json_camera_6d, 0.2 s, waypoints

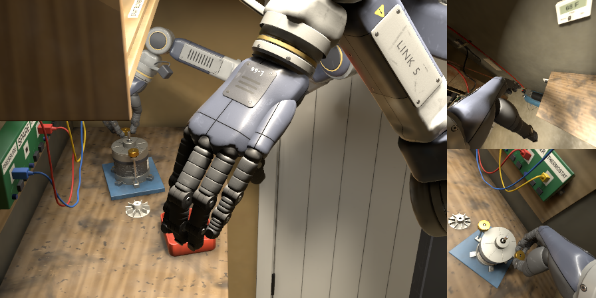R -244 -47 1542, 2 87 49, -90 22 -36, 15, tips 17 30 124, 23 59 125, 6 61 125, -10 40 63, -21 39 57. L -5 46 591, -7 84 53, 66 -36 66, 96, tips 15 12 123, 21 -106 124, 4 -106 125, -13 -107 122, -28 -104 102. Base. Camera 1678, 0 -88 -48
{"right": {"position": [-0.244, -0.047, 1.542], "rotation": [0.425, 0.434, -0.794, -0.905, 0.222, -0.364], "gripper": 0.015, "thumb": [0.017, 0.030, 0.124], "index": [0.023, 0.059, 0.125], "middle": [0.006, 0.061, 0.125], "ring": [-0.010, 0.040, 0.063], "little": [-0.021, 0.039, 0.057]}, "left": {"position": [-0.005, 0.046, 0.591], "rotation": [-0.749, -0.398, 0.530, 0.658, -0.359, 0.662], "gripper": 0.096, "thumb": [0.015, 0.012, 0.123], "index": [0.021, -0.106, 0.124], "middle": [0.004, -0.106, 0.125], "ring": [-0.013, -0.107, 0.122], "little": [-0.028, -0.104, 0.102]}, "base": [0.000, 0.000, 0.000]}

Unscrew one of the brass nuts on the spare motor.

{"right": {"position": [-0.244, -0.049, 1.543], "rotation": [0.790, 0.287, -0.541, -0.613, 0.389, -0.688], "gripper": 0.001, "thumb": [0.016, 0.045, 0.120], "index": [0.022, 0.051, 0.122], "middle": [0.005, 0.053, 0.122], "ring": [-0.010, 0.040, 0.061], "little": [-0.020, 0.040, 0.056]}, "left": {"position": [-0.005, 0.046, 0.592], "rotation": [-0.748, -0.394, 0.535, 0.660, -0.357, 0.661], "gripper": 0.096, "thumb": [0.015, 0.012, 0.123], "index": [0.021, -0.106, 0.124], "middle": [0.004, -0.106, 0.125], "ring": [-0.013, -0.107, 0.122], "little": [-0.028, -0.104, 0.102]}, "base": [0.000, 0.000, -0.001]}
